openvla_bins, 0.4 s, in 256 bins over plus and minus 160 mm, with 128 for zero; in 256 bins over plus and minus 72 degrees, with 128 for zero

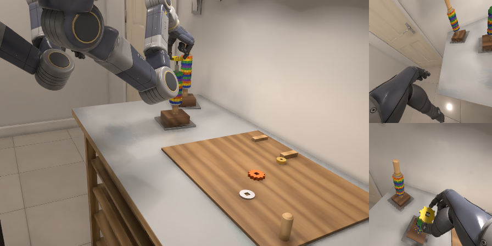R -23 -249 1255, -19 74 65, 92 -10 39, 28, tips 16 16 125, 15 74 125, 6 45 63, -10 42 56, -22 42 51. L -424 -244 1268, -5 93 37, -40 32 -86, 96, tips 15 12 123, 21 -106 124, 4 -106 125, -13 -107 122, -28 -104 102. Base. Camera 501, 5 -93 -37

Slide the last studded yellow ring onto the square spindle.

127 156 139 128 128 128 37 128 122 129 127 134 130 128 128 128 128 128 128 128 128 128 128 128 128 128 128 128 255 128 128 128 128 128 128 128 128 128 128 128 128 128 128 128 128 128 128
